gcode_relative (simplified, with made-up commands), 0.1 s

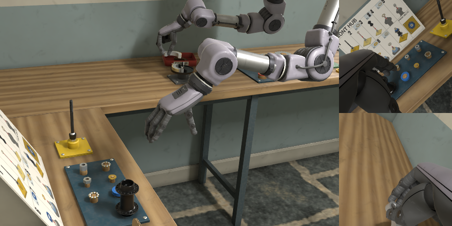R 431 -387 907, 4 -1 -100, 89 -45 4, 8, tips 14 34 124, 21 58 126, 5 55 125, -12 43 56, -28 40 51. L 592 425 960, 0 0 -100, -100 0 0, 96, tips 15 12 123, 26 -105 124, 5 -106 125, -16 -106 122, -40 -102 103. Base. Camera 860 1470 1524, -22 -88 -43, -97 22 5

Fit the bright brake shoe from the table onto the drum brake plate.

T1 G91 G1 X-16.1 Y-4.4 Z-0.9 A-0.3 B-0.2 C-9.0 S0.0
